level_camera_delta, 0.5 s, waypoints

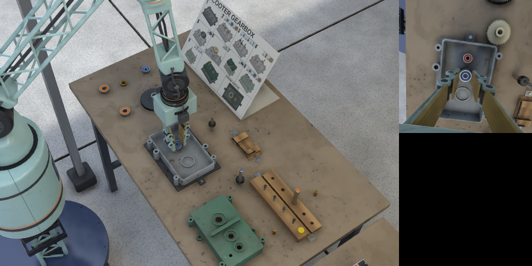R -78 1484 1088, 0 100 0, 84 0 55, 31. Camera 1547, 0 80 60, 100 0 0

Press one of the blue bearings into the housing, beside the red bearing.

R501516500500500500490
